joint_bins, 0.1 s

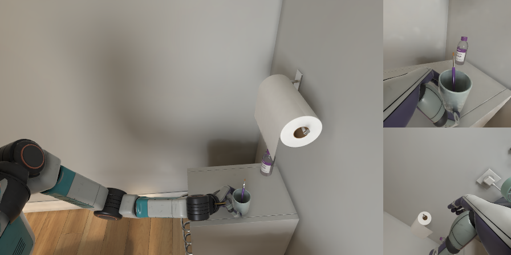R joints 62 62 -48 108 125 -14 45, 617 -135 995, 7 100 6, 100 -7 -4, 93, tips 15 -10 122, 21 103 119, 4 105 123, -13 105 119, -28 102 98. L joints 32 13 -15 89 -26 -74 112, 682 273 643, 66 -9 -74, -14 -99 0, 58, tips 15 -9 122, 23 -84 123, 6 -80 123, -8 -31 77, -18 -32 69. Torso joints 225. Camera 518 -248 1461, 1 77 -63, 100 -5 -5

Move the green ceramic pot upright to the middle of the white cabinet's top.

128 128 128 128 128 128 128 255 128 128 128 128 128 128 128 128 128 128 128 128 128 128 128 128 128 128 128 128 128 128 111 128 128 128 128 130 128 128 131 128 128 129 126 129 129 126 128
